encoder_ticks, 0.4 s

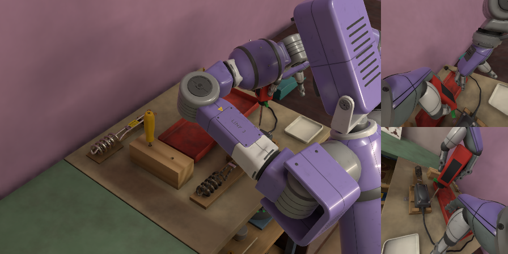R joints 107 72 -66 116 103 -66 -20, 461 -213 984, 0 1 -100, 48 88 1, 96, tips 15 -12 123, 21 106 124, 4 106 125, -13 107 122. L joints 136 12 -81 112 70 -92 86, 446 -102 1069, 3 -3 -100, -97 24 -4, 35, tips 11 -24 124, 18 -73 125, 3 -75 126, -14 -67 121. Torso joints 375. Base. Camera -335 856 1926, 58 -50 -64, -64 -77 2
3263,2872,1294,3363,3223,1297,1819,96,15,-12,123,21,106,124,4,106,125,-13,107,122,3595,2185,1123,3322,2841,1004,3029,35,11,-24,124,18,-73,125,3,-75,126,-14,-67,121,375,0,0,2048

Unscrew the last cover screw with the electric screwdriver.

3262,2872,1294,3363,3223,1297,1819,96,15,-12,123,21,106,124,4,106,125,-13,107,122,3587,2183,1115,3322,2833,1009,3024,21,19,-80,91,20,-41,113,5,-52,117,-12,-64,121,375,0,0,2048
